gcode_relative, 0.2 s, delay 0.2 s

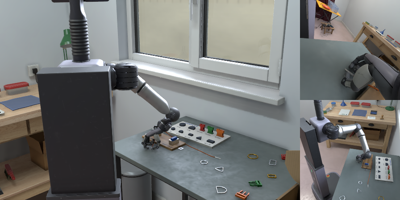R 283 -260 -1, -29 8 -95, 28 96 0, 8, tips 15 25 90, 15 54 92, 5 36 61, -8 33 54. Base. Camera -1234 -214 742, 95 -3 -31, -4 -100 -2

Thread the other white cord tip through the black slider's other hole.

G91 G1 X-4.0 Y-15.4 Z22.2 A-0.2 B-1.1 C4.1 S8.1
